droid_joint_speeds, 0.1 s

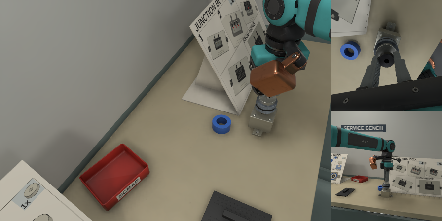R joints 47 -9 104 0 85 -155, 406 -370 126, 0 1 -100, -95 -30 -1, 26. Camera 470 150 566, 28 -65 -71, -95 -29 -11

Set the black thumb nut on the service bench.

[0.00, 0.00, 0.00, 0.00, 0.00, 0.00, 1.00]
